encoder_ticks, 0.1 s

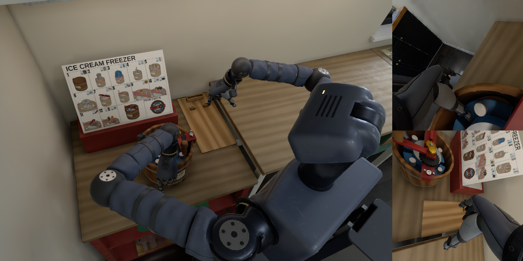R joints 80 49 -74 108 73 -82 17, 527 -197 283, -13 -27 -95, 77 57 -27, 68, tips 15 -10 124, 15 102 125, 6 44 74, -10 40 66, -21 39 60. L joints 85 30 -106 98 94 -96 -155, 449 158 140, 14 -13 -98, 71 -68 19, 70, tips 15 11 123, 15 -104 124, 6 -44 74, -9 -40 66, -21 -39 60. Torso joints 721. Base. Camera 24 408 1063, 45 -43 -78, -63 -78 6
2962,2607,1202,3271,2876,1117,2240,68,15,-10,124,15,102,125,6,44,74,-10,40,66,-21,39,60,3012,2385,842,3161,3112,957,285,70,15,11,123,15,-104,124,6,-44,74,-9,-40,66,-21,-39,60,721,0,0,2048

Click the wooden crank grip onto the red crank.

2962,2607,1202,3270,2876,1117,2239,68,15,-10,124,15,103,124,6,44,74,-10,41,65,-21,39,60,3010,2385,841,3159,3110,959,284,69,16,10,124,15,-103,125,6,-43,75,-10,-40,66,-21,-39,60,721,0,0,2048
